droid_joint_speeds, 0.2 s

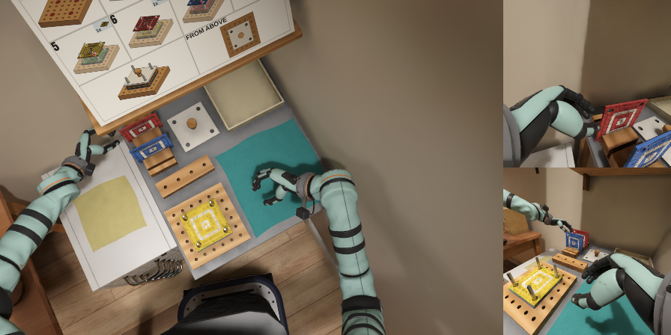R joints 15 18 5 109 94 -103 39, 430 -161 135, -25 59 -77, 92 39 0, 30, tips 13 18 105, 18 60 105, 4 61 105. L joints 58 47 -75 64 56 -4 91, 656 188 87, 24 -75 -62, -95 -31 0, 16, tips 13 -25 104, 20 -54 105, 5 -53 105. Torso joints 289. Base. Camera 275 -95 1147, 22 -5 -97, -19 -98 1

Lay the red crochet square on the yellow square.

[0.00, 0.00, 0.00, -0.01, 0.00, 0.00, -0.01, 0.62, 0.000, 0.000, 0.000, 0.000, 0.000, 0.000, 0.000, 0.000, 0.000, 0.01, -0.01, -0.02, -0.02, 0.01, 0.01, 0.00, 0.80, 0.000, 0.000, 0.000, 0.000, 0.000, 0.000, 0.000, 0.000, 0.000, 0.000, 0.000, 0.000, 0.00]
